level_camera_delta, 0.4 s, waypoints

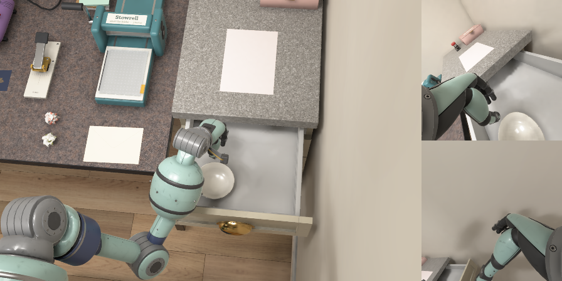R -60 979 -46, 16 51 85, 98 1 -19, 96, tips 15 -12 123, 21 106 124, 4 106 125, -13 107 122. L -65 1335 585, 1 99 -10, -34 -9 -94, 26, tips 15 -26 125, 24 -67 125, 6 -67 125, -10 -40 66. Camera 1455, -6 91 41, 100 6 0

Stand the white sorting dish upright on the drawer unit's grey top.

L492517511469471474501t500500500i500500500m500500500r500500500
